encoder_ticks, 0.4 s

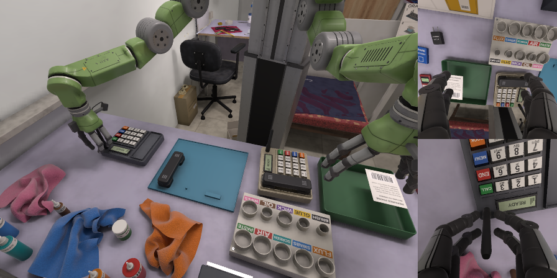R joints 13 42 7 36 148 103 36, 630 -323 60, -1 0 -100, -17 99 0, 24, tips 19 -20 147, 18 20 147, -18 20 147, -18 -19 146. L joints 37 -24 81 58 115 154 -167, 393 429 217, 0 0 -100, 42 -91 0, 126, tips 18 74 147, 18 -74 147, -18 -74 147, -18 74 147. Torso joints 778. Base. Camera 805 339 579, -57 -47 -68, -61 79 -3
2195,2523,2127,2460,3732,3217,2452,24,19,-20,147,18,20,147,-18,20,147,-18,-19,146,2467,1780,2973,2703,3358,3797,149,126,18,74,147,18,-74,147,-18,-74,147,-18,74,147,778,0,0,2048

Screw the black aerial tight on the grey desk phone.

2181,2446,2214,2471,3715,3247,1819,24,19,-21,147,18,20,147,-18,20,147,-18,-20,146,2467,1780,2974,2703,3358,3798,149,126,18,74,147,18,-74,147,-18,-74,147,-18,74,147,778,0,0,2048
